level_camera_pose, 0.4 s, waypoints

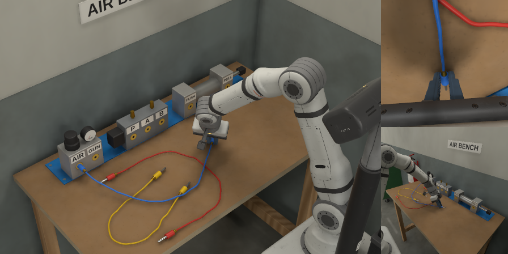R 83 1299 1476, 10 91 41, -97 0 24, 14. Base. Camera 1314, 0 64 77, 100 -1 0
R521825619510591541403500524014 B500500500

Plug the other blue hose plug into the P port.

R519802618503591542400499510000
